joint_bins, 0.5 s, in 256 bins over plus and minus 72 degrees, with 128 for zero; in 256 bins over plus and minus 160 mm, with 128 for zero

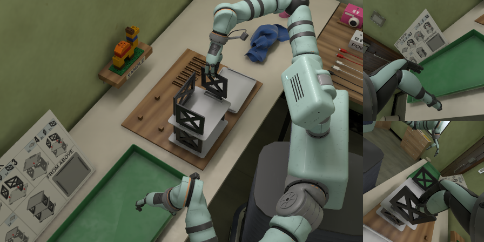R joints 86 101 -58 119 -68 76 127, 408 -246 278, -8 4 -100, 34 94 1, 2, tips 13 31 104, 16 46 105, 3 45 105. L joints 52 76 -13 125 106 -115 89, 483 284 245, 0 0 -100, -100 0 0, 81, tips 13 10 103, 18 -89 104, 3 -90 105. Torso joints 190. Base. Camera 308 810 1478, 11 -57 -82, -98 -21 1

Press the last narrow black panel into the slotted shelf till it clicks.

127 125 128 124 132 133 118 0 128 128 128 128 128 128 128 128 128 128 128 128 128 128 128 128 255 128 128 128 128 128 128 128 128 128 128 128 128 128
